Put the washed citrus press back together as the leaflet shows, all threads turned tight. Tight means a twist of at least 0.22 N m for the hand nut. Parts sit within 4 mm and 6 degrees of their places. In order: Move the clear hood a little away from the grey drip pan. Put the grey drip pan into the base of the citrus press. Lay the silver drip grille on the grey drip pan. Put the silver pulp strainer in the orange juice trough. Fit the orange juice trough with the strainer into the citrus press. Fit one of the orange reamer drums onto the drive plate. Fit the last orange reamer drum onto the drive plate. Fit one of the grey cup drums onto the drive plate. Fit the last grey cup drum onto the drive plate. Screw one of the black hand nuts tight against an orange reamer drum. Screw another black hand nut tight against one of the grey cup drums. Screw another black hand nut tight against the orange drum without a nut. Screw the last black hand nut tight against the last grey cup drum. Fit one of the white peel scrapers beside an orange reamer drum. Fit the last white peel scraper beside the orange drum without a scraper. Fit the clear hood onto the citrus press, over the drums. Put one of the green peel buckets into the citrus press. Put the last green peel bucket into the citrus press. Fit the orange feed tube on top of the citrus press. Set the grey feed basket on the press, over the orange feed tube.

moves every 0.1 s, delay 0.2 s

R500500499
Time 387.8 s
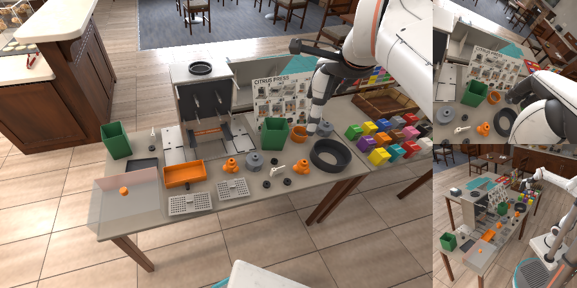C548 R566590364500600499533501594136t521485675i530648677m506649678r482650673l460647646e546533229

hold
Ri501500500m501500500r500485502l500497502
R501499500i503500500m502500500r501441491l502469509
Rm503500500r502416458l509424494
Ri503501500r503428424l511413455
Rr501466433l506444432
Rr501494464l502483451
Rl501501481
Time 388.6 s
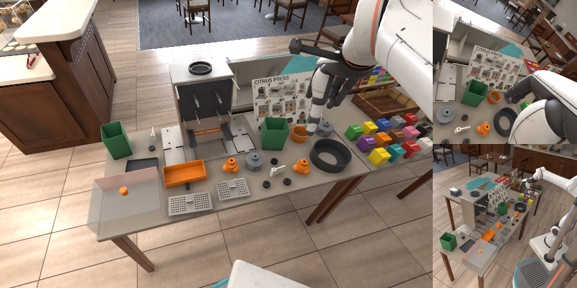C548 R567590364500600499534501594136t521484675i533649677m509649678r485558615l469558623e546533229

Ri500499500r501501497l501502494
R491504499499495500500t500506502i500494501m500494500l501501494
R477511498498487500500t500511502i500489501m500488500
R464517497498480500500t500511501i500492499m500488500l500500498
R454520496498475500500t500511500i500496498m500488500
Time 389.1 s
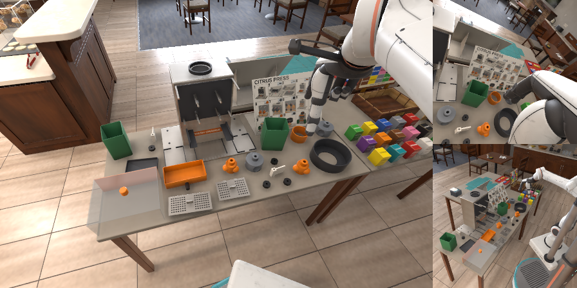C548 R563592363500600498528502596135t521487676i533640680m509646678r486557594l470555585e546533229

R447524495498472501500t500509499i500495498m500488500
R441527495498470501500t500511500i500490500m500488500
R439528495499470502500t500512500i500488500m500488500
R438528494499470502500t500512500i500487500m500488500
R439527494499471503500t500511500i500488500m500488500
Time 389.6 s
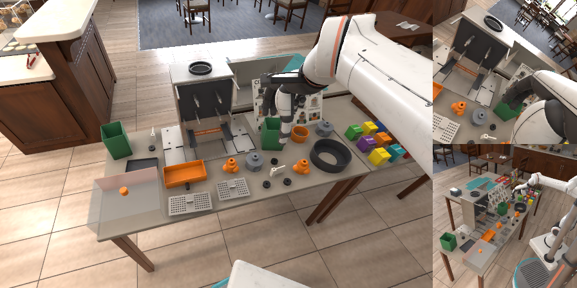C548 R536605361504600494478506597100t522505677i533627678m509626678r486557593l469555584e549533231

R437528494499472503500t500510500i500488500m500488500
R438528494500474504500t500510500i500488500m500489500
R438528493500476504500t500509500i500495500m500495500
R439527493500477504500t500508500i500495500m500496500
R438527494500478504500t500502500m500497500
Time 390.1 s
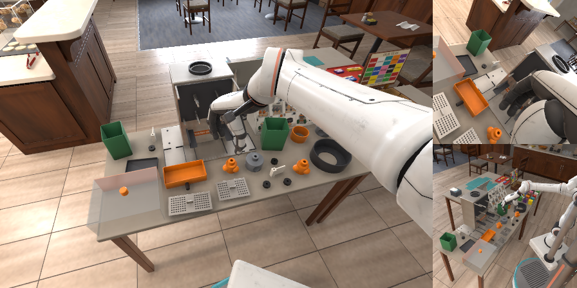C548 R503620358505600494432508573065t522522677i533608678m509607678r486557593l469555584e549532244

R439527494500479503500t501511498i500491499m500492498r500500497l501501497
R439527494501481503500t500499500i500499500m500499500r500500501l501500500
R437528494501482504500t500509499i500496499m500497499r500500499l501500499
R438527493500483504500t499496501i500503501m500504501r500500502l500500502
R439527493501484504500
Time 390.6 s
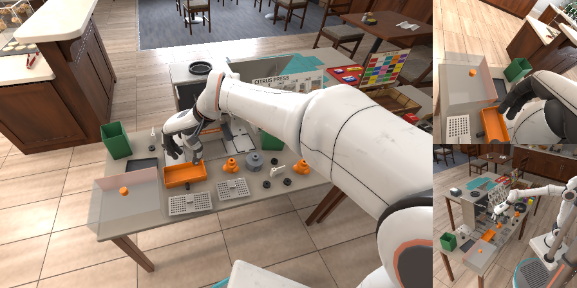C548 R469635355505600496409507541051t522530676i533602678m509602677r486557593l470555583e539534263

R438527493501485504500
R438527494501486504500i500501500
R440527494502488503500
R445524493502490503500
R451521493502491504500
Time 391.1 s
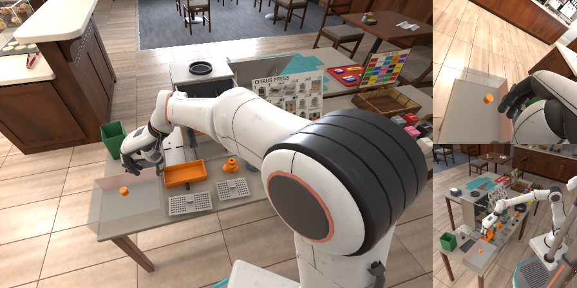C548 R436651351504600497401504513055t521528677i534604678m509605678r486557594l469556585e522543280

R460517495502493504500
R469514496501495503500
R480508497
R492502499
R499498499501500502500
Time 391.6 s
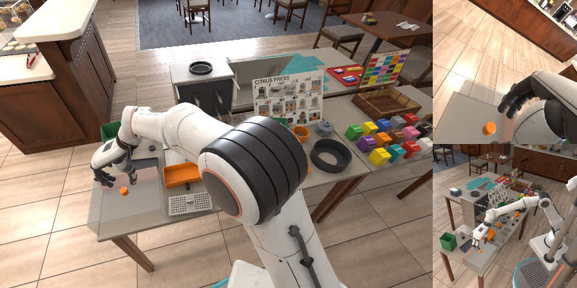C548 R413661349502600499400502499056t521528677i534605678m509605678r486557594l469556585e510552287

hold
Rt500501500i500499500
R500507501t500506500i500494500m500495500
R500519501
R500526501t500505500i500494500m500495500
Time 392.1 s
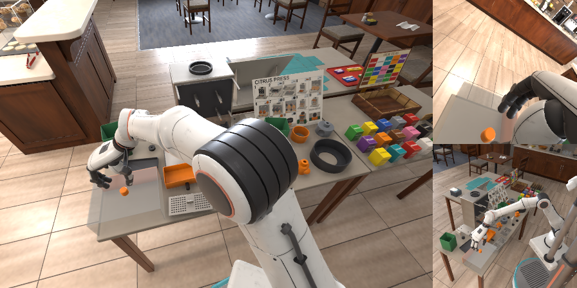C548 R412662349500600500400500499055t521528677i534604678m509605678r486557594l469556585e509552287

R501524500t500504500i500494500m500495500
R501520500t500504500i500494500m500495500
R501517500501500501500t500504500i500494500m500495500
R501511499t500505500i500494500m500495500
R501504499t500505500i500494500m500495500
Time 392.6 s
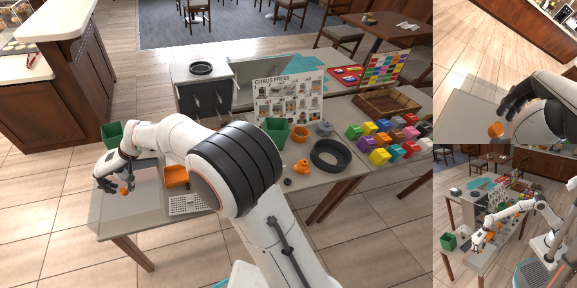C548 R412674349500600500400500499037t521536677i534594678m509596678r486557594l469556585e506557290

Rt500505500i500494500m500495500
Rt500505500i500494500m500495500
Rt500500499i500494500m500495500
Ri500498500m500495500
Ri500499499m500495500
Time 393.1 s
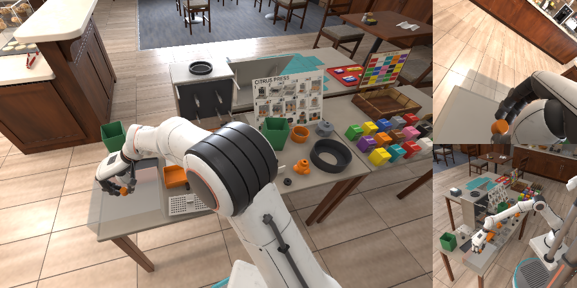C548 R412677349500600500400500499024t521542677i534586679m509588678r486557594l469556585e506557291

Rm500495500
Rm500495500
Rt500505500i499496499m500498499l501500499
Rt501517496i498490497m500493496r500500496l501500497
Rt502522494i498488496m500491495l501501496
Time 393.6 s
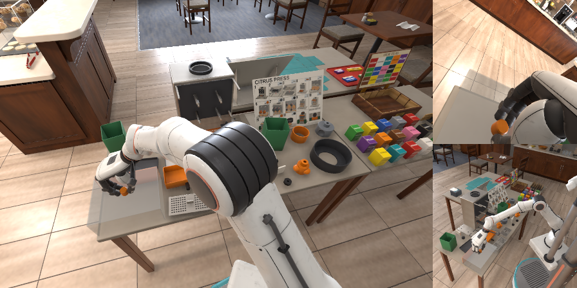C548 R412677349500600500400500499022t521541676i534585678m509582679r486557594l470556585e506557291

Rr500500496
Rt502521494i498488496m499490495r500500496l501501496
Rr500500496
Rm499490496r500501496l501501497
Rr500501496l500501497
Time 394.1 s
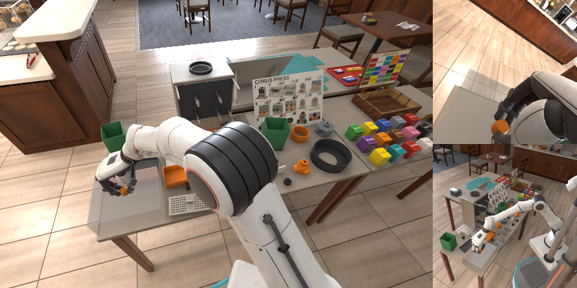C548 R412677349500600500400500499018t521543676i534583678m508581677r486557587l470557578e506557291

R501498498
Rr500501496l500501497
hold
Rm500492496r499501497l500501497
hold
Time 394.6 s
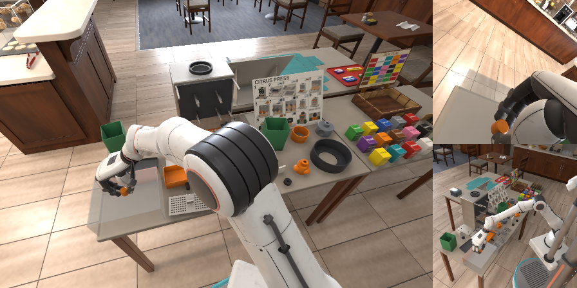C548 R412677349500600500400500499018t521543676i534583678m508581677r486559582l470559574e506557290

R501495499r499502498
R501484499
R501471499t502523493i497487496m500491496r500502499
R501462498t503526492i497486495m500489495
R502459494t503528490i497484494m500488494
R504459488t503529490i497483494m499487494
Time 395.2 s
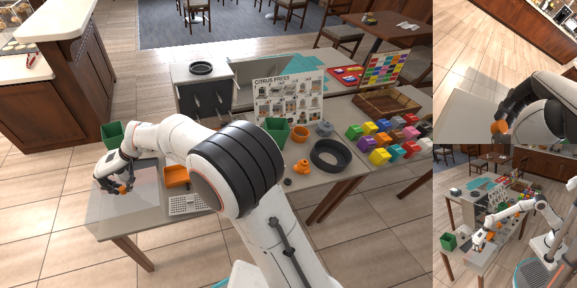C548 R412669349499600500400499499018t521543676i534583678m509581677r486561580l469559572e509553287

R506465483
R507483481
R507503480
R506522483
R504531488
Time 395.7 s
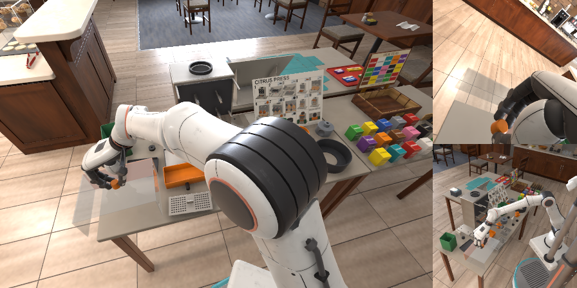C548 R415654342499600501400499499017t521544676i535583678m508581677r486561580l469559572e515546280

R503533493
R502526497
R502513499500500500500
R502502499
hold
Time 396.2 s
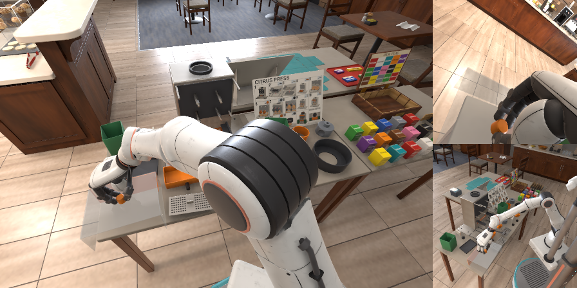C548 R416670337500600500400500499017t521544676i535583678m508581678r486561580l469559572e512548282

hold
R500502500502501502500
R501507500503503503500
R501509500504503504500
R501508501504503504500
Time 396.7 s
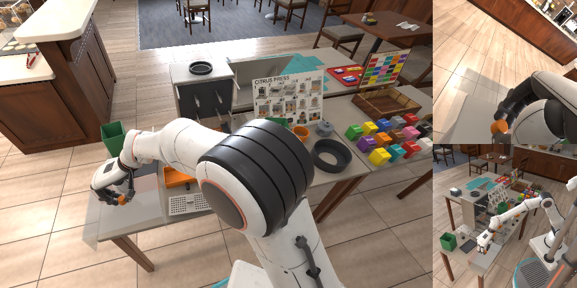C548 R416671337498600502400498500017t521544676i535583678m508581678r486561580l469559572e512548281

R502508500
R502507499
R501503500
hold
hold
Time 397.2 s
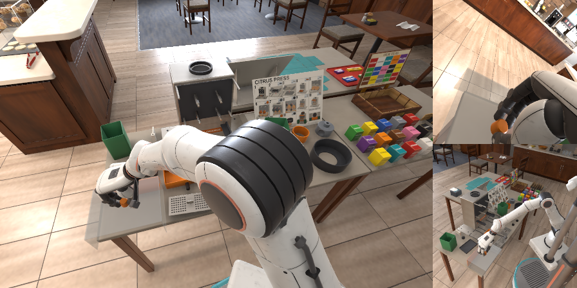C548 R416676338495600505400495504017t521544676i535583678m508581678r486561580l469559572e511549282

R501500499t503522493i497487495m500491495
R501500499500501500500t501508499i499495499m500497499
Rt500499500i500501500m500501500
R501500499500499500500t500499500i500501500m500501500
R501500499t500498500i500502500m500502500
Rt500498500i500502500m500502500
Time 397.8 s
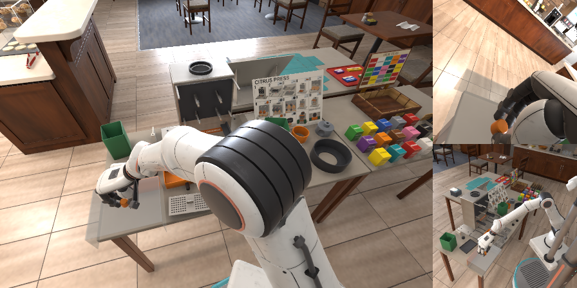C548 R416676338495600506400495504021t521542676i535585679m508583678r486561580l469559572e511549282

R501499499t500495500i500507500m500507500r500499502l500499502
R501496499t501489500i499512500m500516500r500498506l500499504
R501484500t501488500i499510499m500514500r500498505l500498504
R501472500t500495500m501507500r500498509l501498508
R501470500t500502500
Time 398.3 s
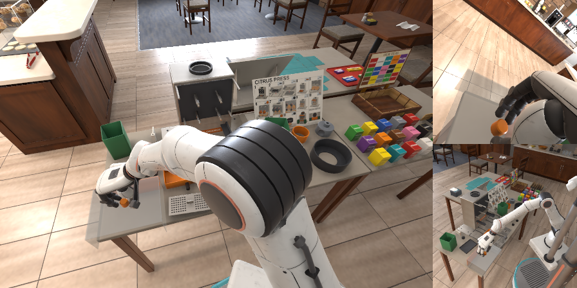C548 R416674338495600505400495504043t521532676i534596678m508597678r486559584l469558576e512548281

R501476499t500505500r500499507l500500504
R500486500t500504500r500500503l501500502
Rr500500503l501500502
Ri499499500
Rl500499502
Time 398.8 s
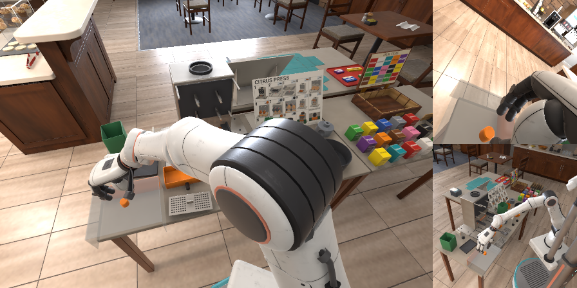C548 R416664338495600506400495504041t522535676i534598678m509597678r486557593l470556583e515545278

R500499500500501500500t500502500i500498500m500497500l500499501
R493499507501505502500t500504500i500496500m500495500
R485499516502509504500
R480500524502512506500t500499500i500501500m499500500
R478500529502515507500t500505499i500498500m500497499r500500498l501500499
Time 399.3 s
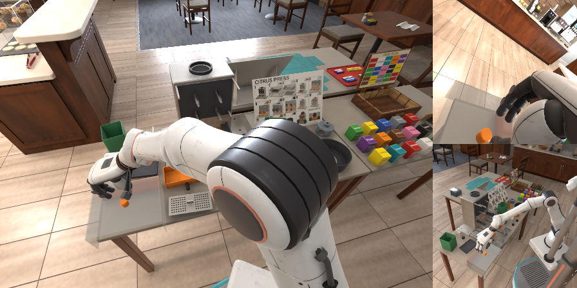C548 R412664342493599507401492511034t522538676i534594678m509593678r486557594l469555585e514546279

R477501535503520507500t500501500i500499500m500499500r500499500l501500500
R477502541503524508500t500503500m500498500r500500499
R481505544503528508500t501510498i499495499m500495499r500500497l500501497
R486508546502530507500t499500500i500500501m499500500r499500500l500500501
R492511544501532506500t499498501m500502501r500500501l500500501
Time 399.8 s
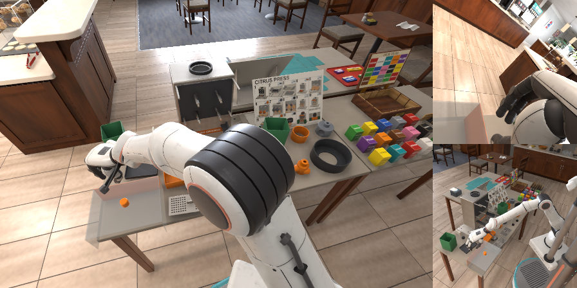C548 R400666362485598514414480548028t522542676i533592678m509591677r486557593l470556584e506553284

R498514541500533504500i501502501m500504501
R505518532499532502500
R512523524498531500500
R515525515498527499500
R516524507498523498500
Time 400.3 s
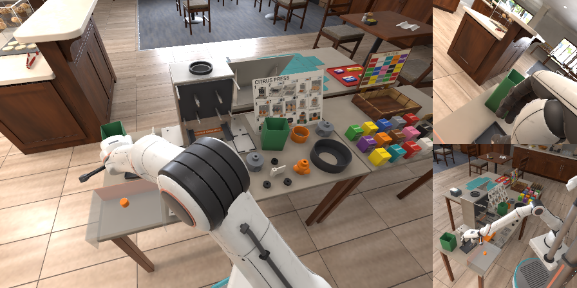C548 R402677381489598518457479588031t521540677i534592678m509593678r486557594l470555585e495564288

R516521502498518497500
R513516499498513497500
R507509498499508498500
hold
R501500499
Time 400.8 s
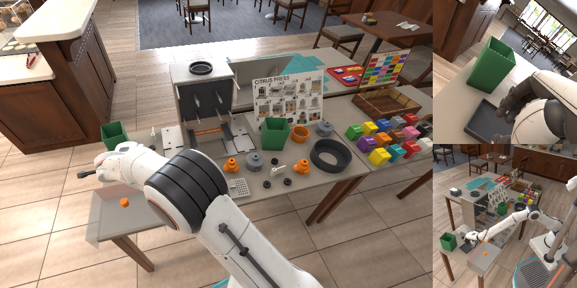C548 R409687383497599515485484598031t521540677i534592678m509593678r486557594l470555585e490571290

hold
hold
hold
R503511499499500499500t500507500i500493500m500495500
R504523498
R504527498500500499500i500493500m500495500
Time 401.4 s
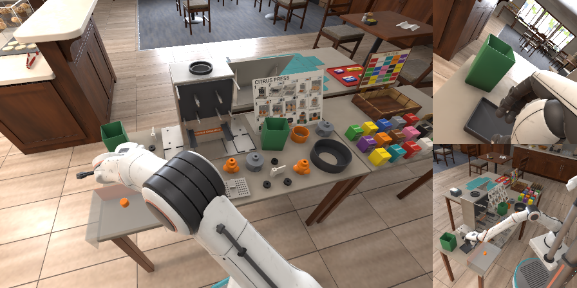C548 R409688383498599516485484598031t521540677i534592678m509593678r486557594l470555585e489572290

R502522498t500505500i500493500m500495500
R501518499t500505500i500493500m500495500
R501516499500500500500t500505500i499493499m500495500
R501508499t500505500i499493499m500495500
R501502499t500505500i500494500m500495500
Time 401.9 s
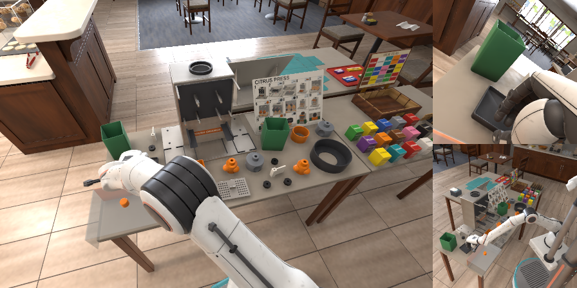C548 R410701382499599515485485598011t521550677i534580679m509584678r486557594l470555585e486578292

Rt500505500i500496500m500495500
Rt500501500i500500499m500495500
Rt500500499m500495500
Rt501508498i499494499m500498499
Rt502519494i498489497m500494496r500500496l501501497
